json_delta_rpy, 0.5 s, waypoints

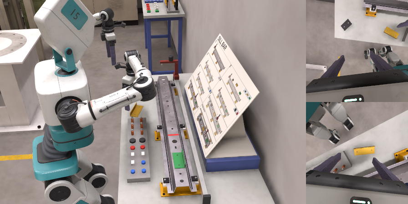R 383 54 89, -1 -1 -100, 77 64 -1, 128. L 339 353 213, 0 0 -100, 0 -100 0, 102. Base. Camera 43 -1280 982, 26 79 -55, 94 -33 -3

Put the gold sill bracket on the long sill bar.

{"right": {"position": {"x": 5.7, "y": 44.6, "z": -28.2}, "rotation": {"roll": 0.3, "pitch": -0.5, "yaw": 15.4}}, "left": {"position": {"x": 0.0, "y": 0.0, "z": -0.3}, "rotation": {"roll": -0.1, "pitch": 0.0, "yaw": 0.0}}, "base": {"forward": 0.1, "left": 0.0, "turn_left": 0.0}}
